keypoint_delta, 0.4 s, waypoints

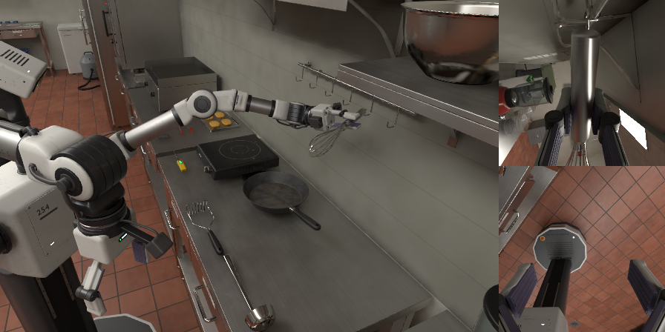R -202 438 369, 0 100 0, -36 0 -93, 96. L 304 379 905, 65 -19 -73, -25 -97 3, 18. Camera 851, 0 51 86, 100 -1 0

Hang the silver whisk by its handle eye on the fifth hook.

R500500500500500500500500500 L501510500504518500495483501
